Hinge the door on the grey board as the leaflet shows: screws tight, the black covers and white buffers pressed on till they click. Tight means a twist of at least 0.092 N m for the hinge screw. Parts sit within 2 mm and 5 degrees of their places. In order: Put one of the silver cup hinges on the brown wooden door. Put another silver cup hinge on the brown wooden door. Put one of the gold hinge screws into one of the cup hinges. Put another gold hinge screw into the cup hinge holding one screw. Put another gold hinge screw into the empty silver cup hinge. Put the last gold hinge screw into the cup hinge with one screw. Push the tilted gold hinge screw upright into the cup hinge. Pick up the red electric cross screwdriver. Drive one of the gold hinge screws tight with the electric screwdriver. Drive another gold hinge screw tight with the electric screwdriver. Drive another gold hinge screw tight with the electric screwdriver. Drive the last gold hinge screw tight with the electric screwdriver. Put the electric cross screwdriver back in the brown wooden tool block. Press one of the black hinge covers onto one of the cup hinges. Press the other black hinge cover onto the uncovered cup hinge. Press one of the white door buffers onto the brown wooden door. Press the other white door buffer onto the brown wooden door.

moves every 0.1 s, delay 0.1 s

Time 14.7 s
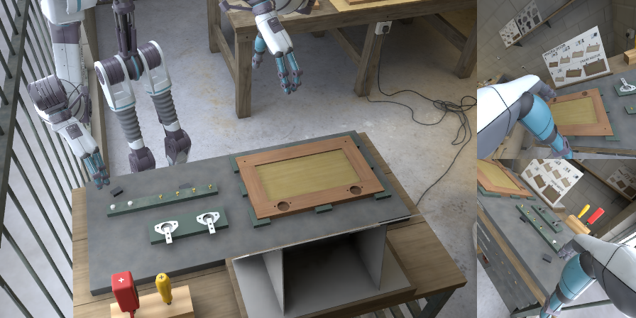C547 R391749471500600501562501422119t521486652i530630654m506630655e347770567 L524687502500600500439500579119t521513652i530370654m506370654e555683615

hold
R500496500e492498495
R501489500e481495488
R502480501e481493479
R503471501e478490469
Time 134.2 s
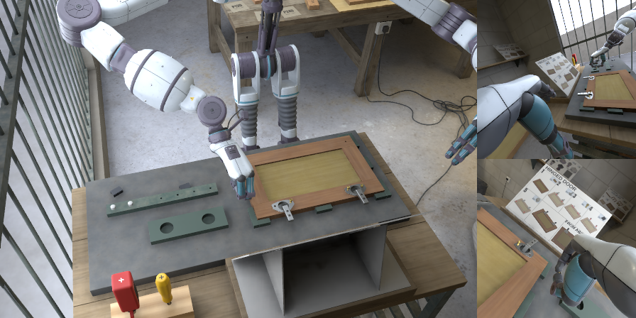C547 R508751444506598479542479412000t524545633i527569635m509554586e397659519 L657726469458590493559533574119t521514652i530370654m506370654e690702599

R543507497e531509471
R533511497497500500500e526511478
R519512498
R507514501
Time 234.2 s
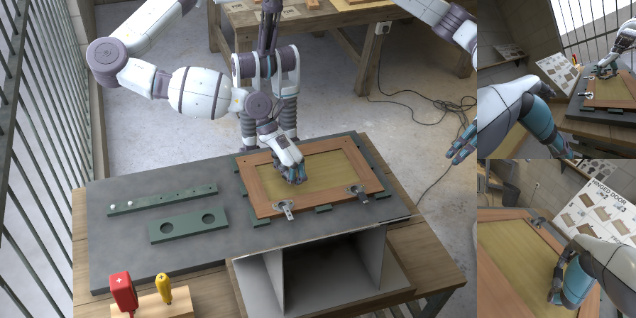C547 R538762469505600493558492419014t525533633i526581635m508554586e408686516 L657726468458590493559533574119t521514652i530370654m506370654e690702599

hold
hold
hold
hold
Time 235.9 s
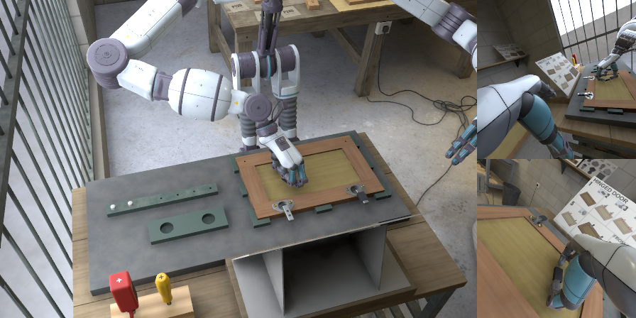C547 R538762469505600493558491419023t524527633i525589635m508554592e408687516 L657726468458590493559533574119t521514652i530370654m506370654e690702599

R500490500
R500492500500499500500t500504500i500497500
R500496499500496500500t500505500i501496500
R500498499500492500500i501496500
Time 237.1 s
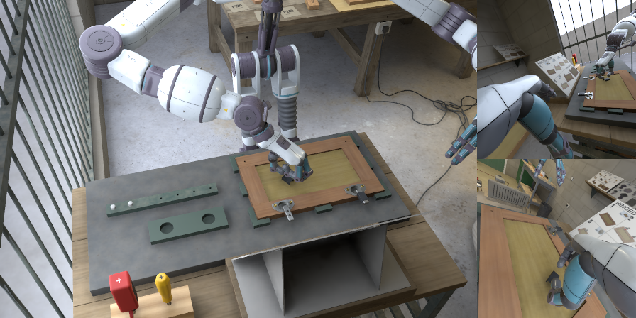C547 R539758468507600496590492457015t524532633i526582635m508554593e407673513 L657726469458590493559533574119t521514652i530370654m506370654e690702599

R501498498501482500500i500500501
R501498498501482500500i500501501m500500501
R501498497501482500500
R501498497501482500500
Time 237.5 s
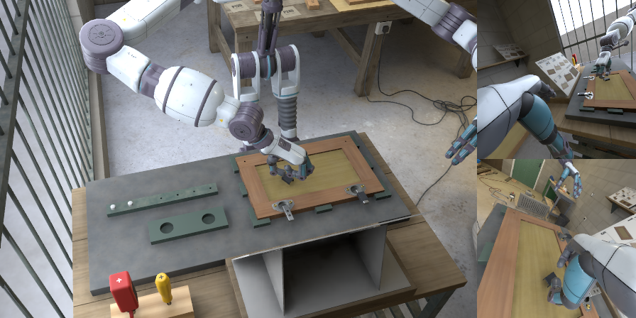C547 R540757467508600497597492479014t525534633i526583636m508555593e409669510 L657726469458590493559533574119t521514652i530370654m506370654e690702599

R502498497501482500500
R502499498501482500500e511504492
R501498498500482500500
R501497497500482500500
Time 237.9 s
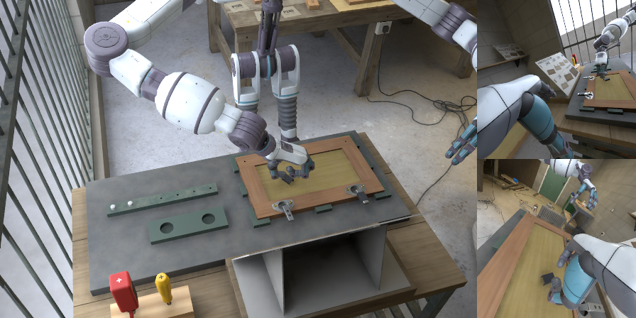C547 R540756466509600500599491506014t525534633i526583635m508554593e413671507 L657726469458590493559533574119t521514652i530370654m506370654e690702599

R501498497501482500500
R501499497501482501500
R502499498500482501500
R502498497500482500500e518502489
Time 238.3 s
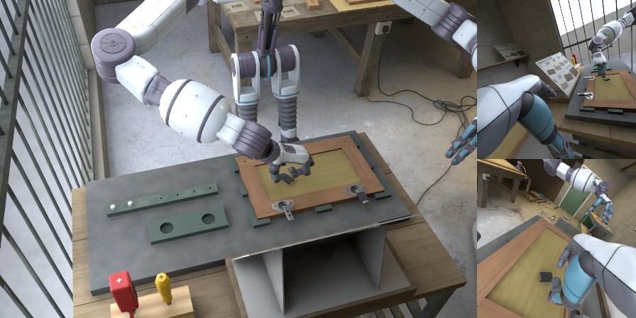C547 R541755465508600503594491533014t525534633i526583635m508554593e419674503 L657726469458590493559533574119t521514652i530370654m506370654e690702599

R502498498500482500500
R501498498500483501500
R501499498500485501500
R501499498500489501500
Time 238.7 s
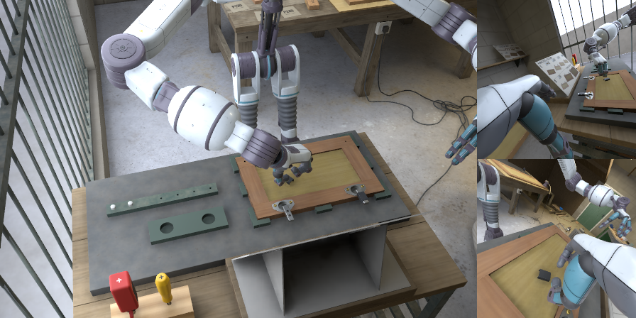C547 R541754464508600505582491557014t525534633i526583635m508554593e427676499 L657726469458590493559533574119t521514652i530370654m506370654e690702599

R501499498500493501500
R500499499500496501500
R500500500500498501500
hold
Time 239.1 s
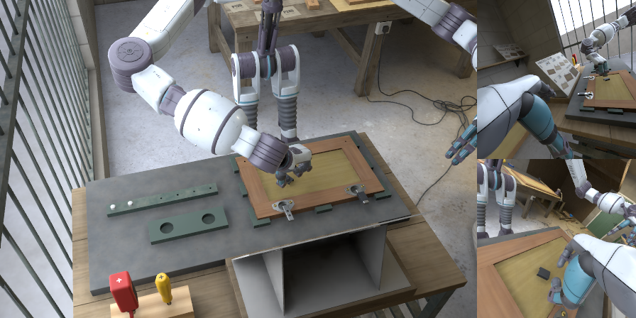C547 R542754464507600506576491565014t525534633i526583635m508554593e430676498 L657726468458590493559533574119t521514652i530370654m506370654e690702599

hold
hold
R497504505500501500500
R494509510500502500500
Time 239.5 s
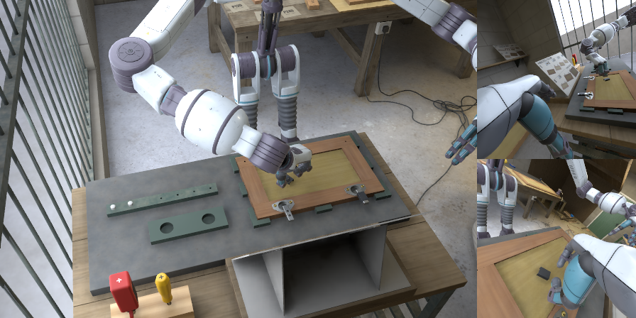C547 R541754465506600506576491564014t525534633i526583635m508554593e429676498 L657726468458590493559533574119t521514652i530370654m506370654e690702599

R493512511500502500500e490501506
R495511511500502500500
R497511507500502500500
R498512504
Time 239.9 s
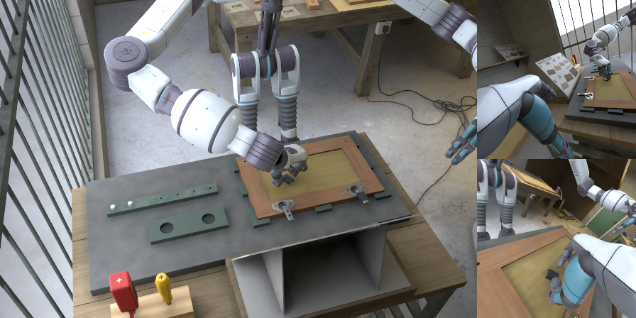C547 R539759469506600505578492562014t525534633i526583635m508554593e426677500 L657726469458590493559533574119t521514652i530370654m506370654e690702599

R500510501
R500507499
R500505500
hold
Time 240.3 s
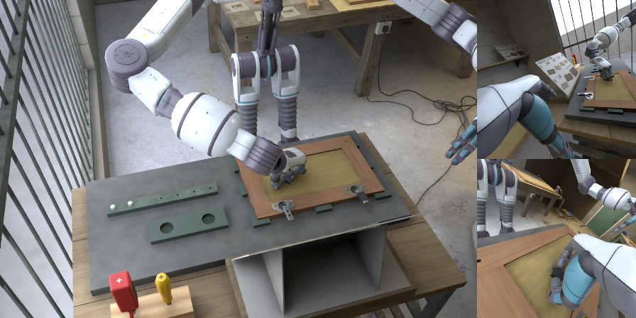C547 R539763469506600505578492562014t525534633i526583635m508554593e426679501 L657726468458590493559533574119t521514652i530370654m506370654e690702599

hold
Rt500501500i500498500
Rt500504500i501495500
hold
Ri501495500
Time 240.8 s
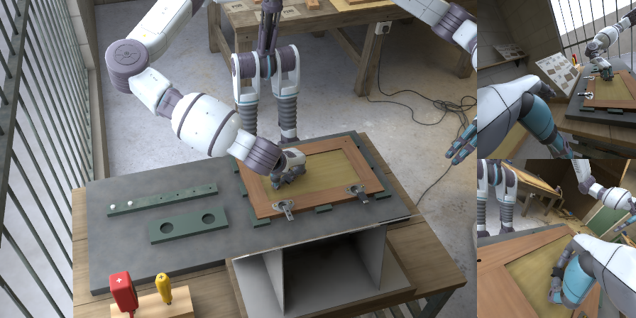C547 R539763469506600505578492562009t524537633i527578635m508554593e426679501 L657726468458590493559533574119t521514652i530370654m506370654e690702599

Rt500502500i500495500
Ri500495500
Rt500498500i500499499
Rt500501499i500498498m500500498
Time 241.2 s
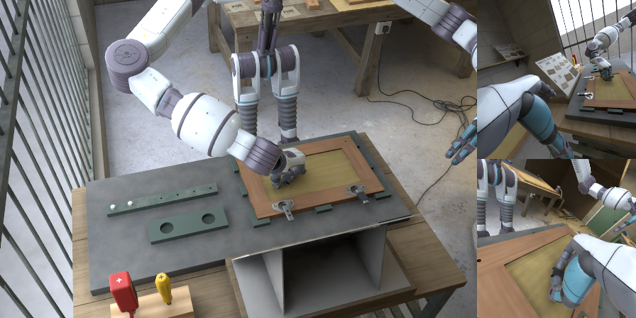C547 R539763469506600505578492562008t524537633i527576636m508554593e426679501 L657726469458590493559533574119t521514652i530370654m506370654e690702599

Rt500503498i501496497m500499496
Rt501505498
Rt500506498i501494498m500500496
Rm500500496
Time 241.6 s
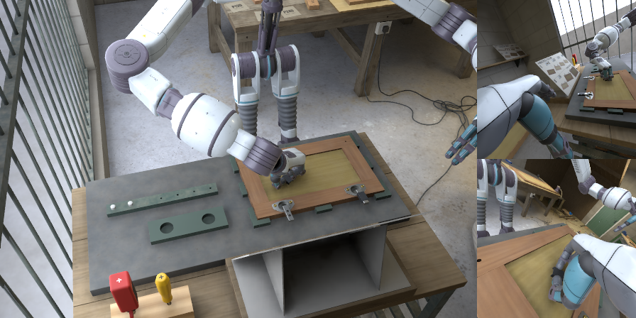C547 R539763469506600505578492562006t525538632i527575634m508554589e426679501 L657726468458590493559533574119t521514652i530370654m506370654e690702599

Rm500500496
Rt501506498m500500496
Rm500500496
Rm500500496
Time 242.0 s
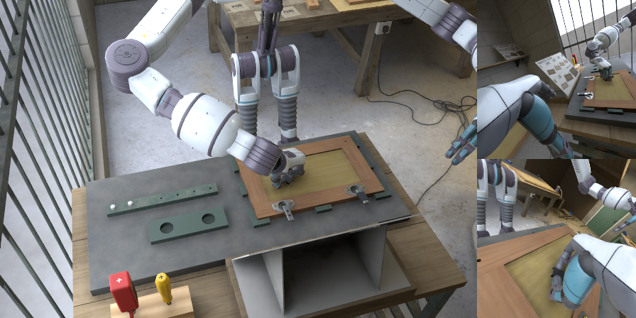C547 R539763469506600505578492562005t524538632i527574635m509554583e426679501 L657726468458590493559533574119t521514652i530370654m506370654e690702599

R500498500
R500496500m500501497
R500493500
R500491500
